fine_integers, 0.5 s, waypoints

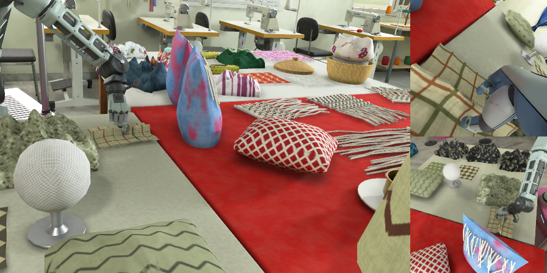R 762 226 29, 0 -1 -100, 93 -37 1, 27, tips 13 12 104, 13 67 105, 5 37 62, -8 34 55, -18 33 50. Camera 1865 -458 542, -66 65 -38, 67 73 9
76217,22598,2910,25944,17549,-51,2691,1254,1232,10446,1250,6684,10518,506,3682,6208,-847,3391,5512,-1805,3271,5001

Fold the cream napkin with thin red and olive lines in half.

76243,22567,2177,25945,17549,-52,2951,1250,1037,10450,1227,6817,10514,506,3686,6231,-851,3399,5526,-1783,3267,5015
